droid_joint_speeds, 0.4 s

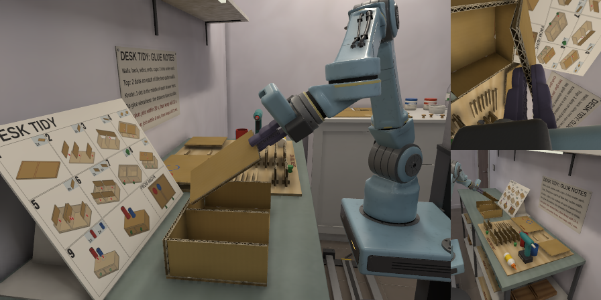R joints -36 19 34 102 -94 72 -28, 428 403 1060, 81 1 -59, 54 39 75, 6. Torso joints 404. Base. Camera 381 976 1205, 18 -95 -26, -98 -18 -3

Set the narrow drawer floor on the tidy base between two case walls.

[-0.44, 0.28, -0.08, -0.36, -0.22, 0.41, -0.17, 1.00, 0.000, 0.000, 0.000, 0.000]
